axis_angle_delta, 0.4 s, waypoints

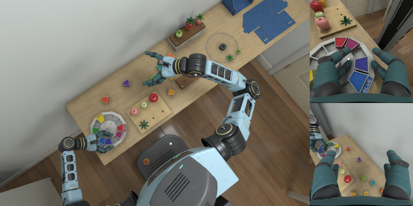R 487 -170 348, 58 57 -58, 77 -63 14, 112, tips 19 -66 131, 19 66 131, -19 66 131, -19 -66 131. L 369 181 48, -39 -70 -60, -87 49 -1, 48, tips 19 32 131, 19 -32 131, -19 -33 132, -19 33 131. Base. Camera 222 2 1213, 15 -12 -98, -58 -81 1

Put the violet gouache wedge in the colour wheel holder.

right position: 0.0 0.0 0.0
left position: 0.1 -0.1 2.8; rotation: 0.00 0.05 1.00 0.5; gripper: 4.8; thumb: 0.0 0.0 0.0; index: 0.0 0.0 0.0; middle: 0.0 0.0 0.0; ring: 0.0 -0.1 0.0
base: 0.0 0.0 0.0
